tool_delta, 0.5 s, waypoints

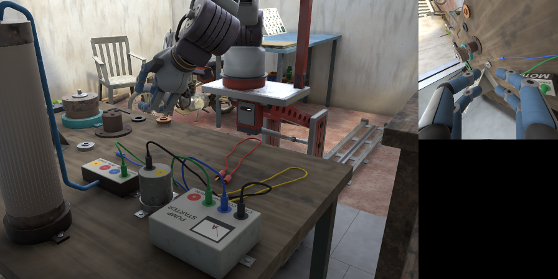R -139 213 786, -56 63 53, 20 73 -65, 24, tips 19 -20 147, 18 20 147, -18 20 146, -18 -20 147. Camera 395, 0 38 93, 100 1 0

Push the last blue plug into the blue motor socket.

R491490570471539550499t500500500i500500500m500500500r500500500
